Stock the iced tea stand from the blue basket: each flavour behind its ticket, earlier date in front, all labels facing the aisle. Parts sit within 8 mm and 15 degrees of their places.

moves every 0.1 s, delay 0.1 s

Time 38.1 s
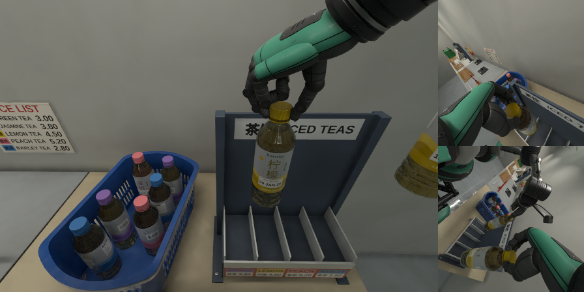C535 R579505303507592538401500517022t515530624i523564624m506570625r490543556l478542551e624529247 L525532317512597523589500454025t515474624i523434625m506435625r490457556l478458551e456484272 E500528

L514536513500491500500e523532518
Rm500479490 L506535510e509528518
L501531507i498516495e501521514
L498523504501500499500e498516512
L498515502e498516511
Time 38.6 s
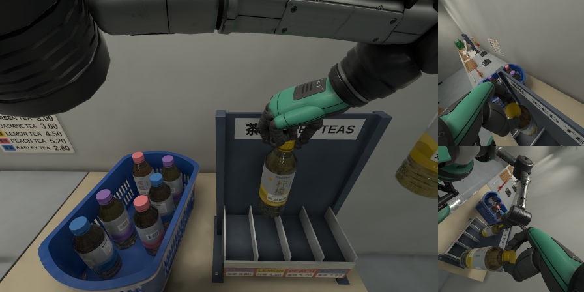C535 R579505303507592538401500517022t515530624i523564624m507570625r490543556l478542551e624529247 L531550322509597524593500464025t515474624i523434625m506435625r490457556l478458551e468498281 E500528

L499507501
L499502499500500500500
hold
hold
Lt504474491i498515495m499512495
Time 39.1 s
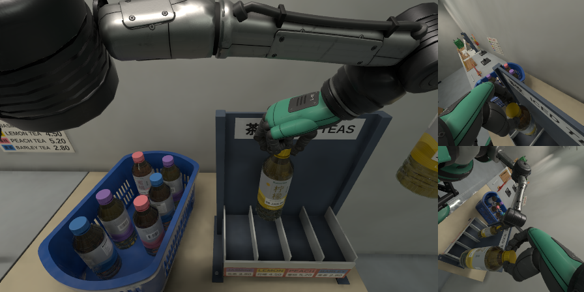C535 R579504303507592538401500517022t515530624i523564624m507570625r490543556l478542551e624529247 L530554323510597524593500464025t515474624i523434626m506435625r490457556l478458551e467503284 E500528

Rt502529488i499491497
hold
hold
Lt503472490i498516494m500513495
hold
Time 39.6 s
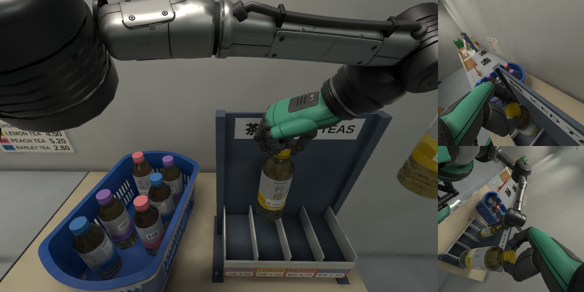C535 R579504303507592538401500517022t515530624i524563624m507570625r490543556l478542551e624529247 L530554323510597524593499464025t515474624i523434626m505435625r490457556l478458551e467503284 E500528

hold
L499501499
L499505499t503471489
L499510500
L499514501
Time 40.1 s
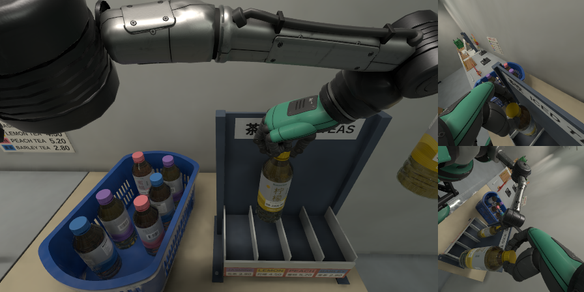C535 R579504303507592538401500517022t515530624i524563624m507570625r490543556l478542551e624529247 L530555323510597524593499464024t515474624i523434625m506435625r490457556l478458551e467503284 E500528

L499519502
L499522502t503470489i498517494m500514494e500519509
L499523502e500522510
L499521503e500519508
L499516502e501515506
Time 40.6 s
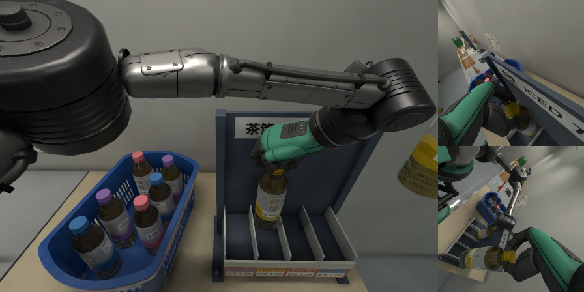C535 R579504303507592538401500517022t515530624i524563624m507570625r490543556l478542551e624529247 L530567324510597524593499464024t515474624i523434625m506435625r490457556l478458551e467511287 E500528

L499512500e501513505
R500498498 L499507499t503471490i498516495
L499505500t502478493i499512496m500510496
L500502500t501492498i499504499m500503499
L500502499t500501500i500499500m500499500
